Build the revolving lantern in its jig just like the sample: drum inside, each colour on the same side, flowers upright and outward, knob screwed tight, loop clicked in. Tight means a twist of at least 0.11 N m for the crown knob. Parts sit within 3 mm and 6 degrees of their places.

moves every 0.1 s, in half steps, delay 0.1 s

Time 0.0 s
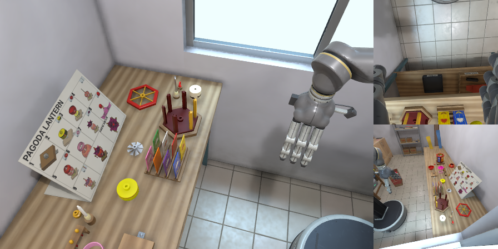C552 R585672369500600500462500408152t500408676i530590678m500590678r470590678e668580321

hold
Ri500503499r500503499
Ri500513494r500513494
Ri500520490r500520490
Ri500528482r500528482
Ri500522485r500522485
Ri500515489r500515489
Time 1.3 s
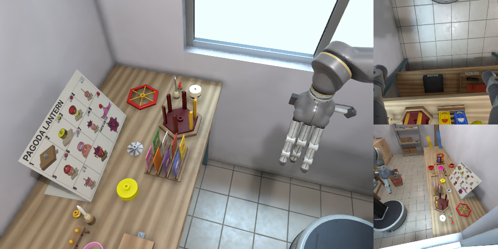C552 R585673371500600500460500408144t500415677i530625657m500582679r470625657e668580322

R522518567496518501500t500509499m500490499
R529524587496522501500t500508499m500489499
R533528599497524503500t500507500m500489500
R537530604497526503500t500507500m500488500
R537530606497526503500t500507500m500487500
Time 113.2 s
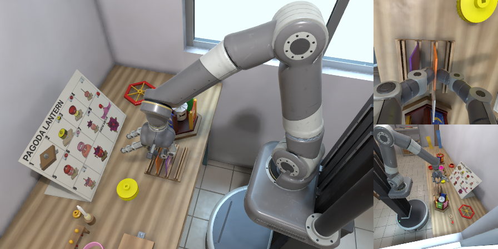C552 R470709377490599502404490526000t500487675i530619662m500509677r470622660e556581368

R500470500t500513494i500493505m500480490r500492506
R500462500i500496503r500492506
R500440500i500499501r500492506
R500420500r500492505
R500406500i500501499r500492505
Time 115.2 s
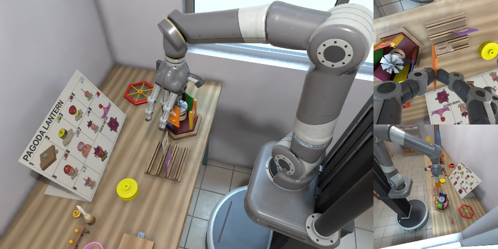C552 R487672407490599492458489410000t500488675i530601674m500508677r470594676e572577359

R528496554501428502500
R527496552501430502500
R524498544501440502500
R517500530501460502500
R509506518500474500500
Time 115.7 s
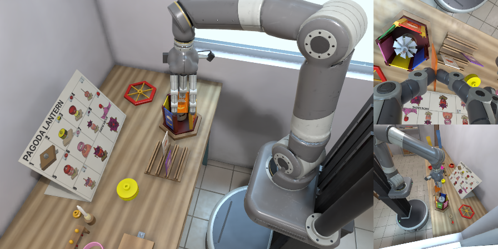C552 R493672419493599488512488401000t500488675i530600675m500508677r470594676e570578364

R505506513502482499500e502502516
R506510511502486499500e506502517
R505518509501490502500
R501520504
R500510500
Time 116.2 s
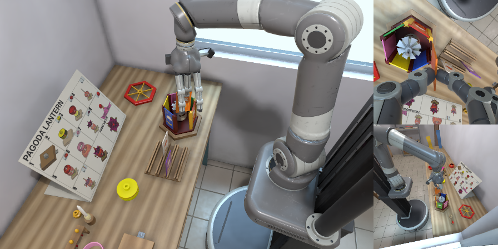C552 R495676422494599487526489404000t500488675i530600675m500508677r470594676e570579368

hold
hold
hold
R497506499504500499500
R497510497506500500500
R499510498
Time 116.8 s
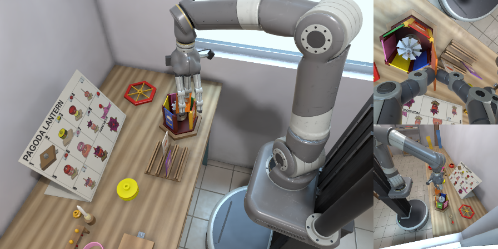C552 R495676422494599488526490404000t500488675i530600675m500508677r470594676e570579368

R502510499502500499500
R503508501
R504506501
R504506501
R501510502
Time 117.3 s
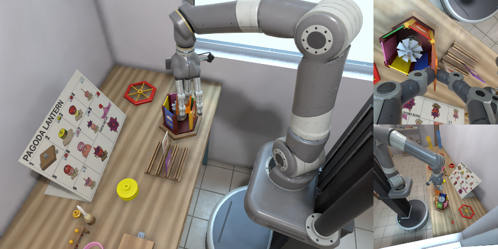C552 R495679421495599490526492404000t500488675i530600675m500508677r470594676e570578368

R493520498502500495500
R486532496503500490500
R486544496502500489500
R490552497503500490500
R495560498
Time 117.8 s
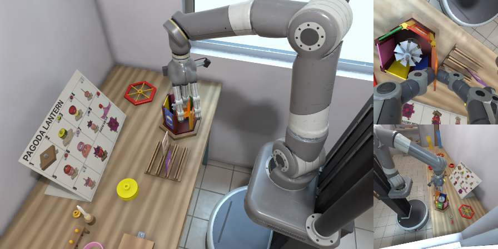C552 R493688421502600492525491404000t500488675i530600675m500508677r470594676e565580375

R499564498504500499500
R500558500504500501500
R500550500
R502536499503500501500
R500524500503500501500
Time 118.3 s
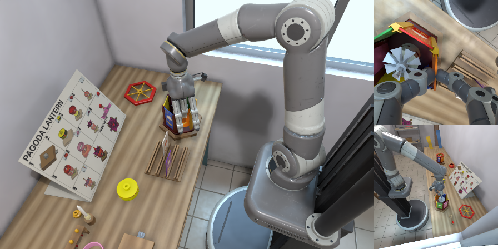C552 R493703421503600494525493403000t500488675i530600675m500508677r470594676e562583380

R500514500
R502508499
hold
R500500500
hold
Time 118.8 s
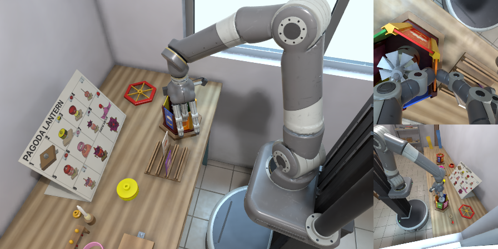C552 R493706421503600495525494403000t500488675i530600675m500508677r470594676e561583381

hold
R500498500t500506498m500490496
R500496500t500501500m500499500
R500492500t500498500m500501500
R500484500t500497500m500503500
R498468501501502502500t500496499m500503499
R498456501501506502500t500501499m500499499
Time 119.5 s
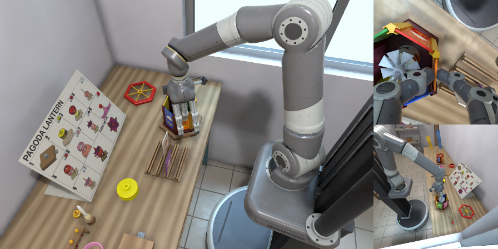C552 R492703421502600495525495403002t500485675i530600675m500511678r470594676e563582379

R493456505499516503500t500493500i500507496m500508500r500509496
R483460512499532504500t500484501i500515491m500517501r500517491
R473460520501550508500t500475501i500515490m500525501r500517491
R465462527501562510500t500472501i500513491m500528501r500516489
R460472542504566511500t500470500i500506495m500529500r500515489
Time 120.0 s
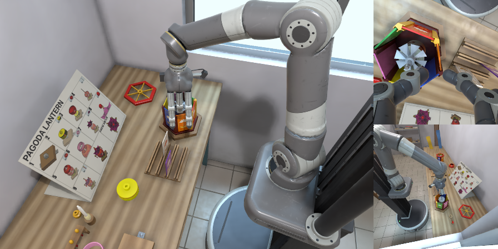C552 R488691424495600496494496400038t500469676i530613667m500530678r470610668e564581375

R456488556504566511500t500469500i500507494m500529500r500512491
R455504565506562511500t500469500i500505496m500529500r500508494
R455516569508558510500t500469499i500506495m500528499
R452526568508556510500t500473500i500505496m500525500r500501499
R452534568509554507500t500481499i500505496m500518499
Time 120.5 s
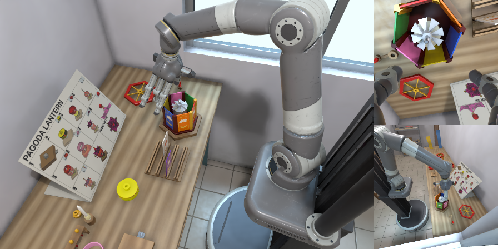C552 R477690439487599505443497418116t500430677i530618663m500569679r470624658e559583382

R449542567510552505500i500505496
R446546564510550505500i500505496
R443548561510550505500
R443550561510548503500
R440552559509546501500i500502498
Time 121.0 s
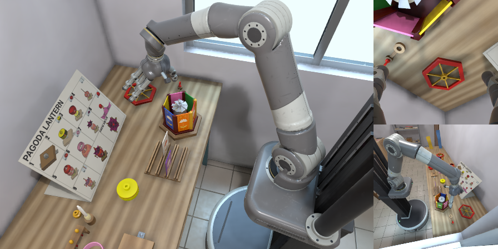C552 R461702459490597520408498461152t500412676i530623658m500587678r470625657e539596394

R440554557509546501500
R437554556509546501500
R437554556509544501500
R442550552508540499500
R452542545506534500500
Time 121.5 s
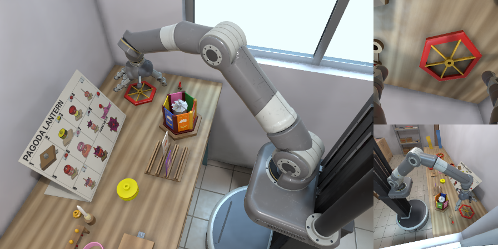C552 R445716475501596528400500504152t500411676i530623659m500587678r470625657e516618401

R466530531504522501500
R480520520504512501500
R491508510503506501500
hold
hold
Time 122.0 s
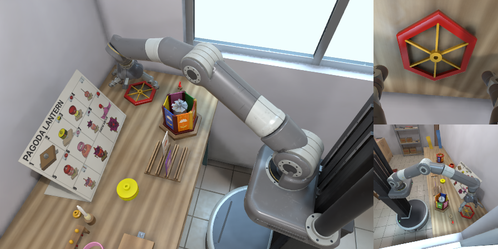C552 R438722481506595530402500521152t500411676i530623659m500587678r470625657e510629403

hold
R500510500
R500520500
R500530500
R500534500
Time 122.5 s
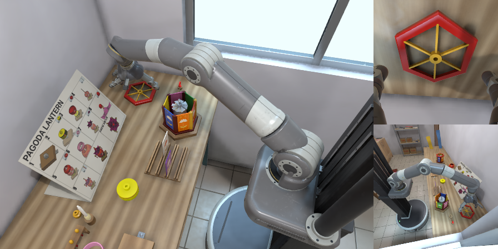C552 R438725481506595530402499521152t500411676i530623659m500587678r470625657e509631404

R500536500
R500534500
R500528500
R499518498t500505500i500502498m500496500
R499508498t500512500m500488500
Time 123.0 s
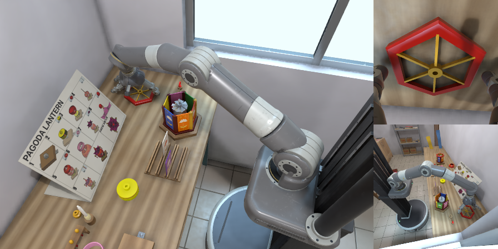C552 R438734482506595530402499521152t500411676i530623659m500587678r470625657e508634404

R500504500t500504501i500501499m500495502r500499501
Rt500501500i500502498m500499500r500500499
Rt500500501m500495501r500499500
Rt500506502i500499501m500486502r500496503
Rt500511503i500495504m500479503r500493506
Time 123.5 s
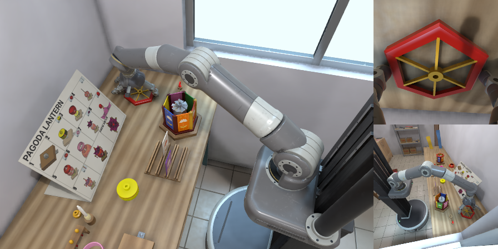C552 R438735481506595530402499521139t500416676i530622660m500579679r470623658e508634404

R500498500t500513503i500492506r500492506
R500490500t500514503i500491507m500482502r500492506
R500480500i500492506m500482502r500492506
R500468500i500492505r500492505
R501460497r500492505
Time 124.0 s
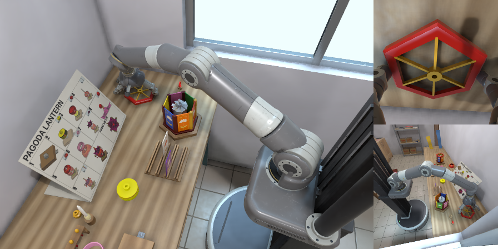C552 R438732481506595530402499521136t500418677i530611668m500577679r470612666e508632404

R509452490i500496503r500492505e517466494
R520444480i500494504r500492505
R534432469i500494503r500492504
R545424454500502500500t500512502i500501499r500491504
R553418445499504498500
